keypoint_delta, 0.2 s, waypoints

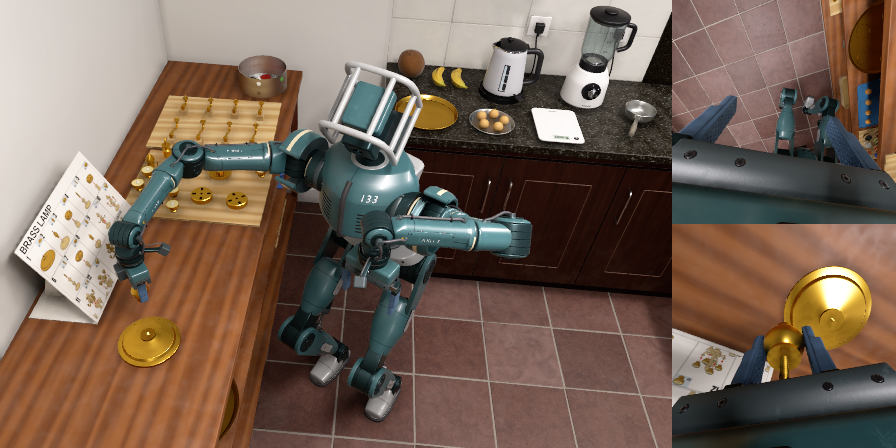R -464 1289 1092, 0 100 1, 55 0 -83, 44. L 121 1084 923, 0 100 0, -82 0 57, 110. Base. Camera 1407, 3 68 73, 100 -4 0

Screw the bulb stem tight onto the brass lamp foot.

R516510444501500488497500510 L500500500 B500500500
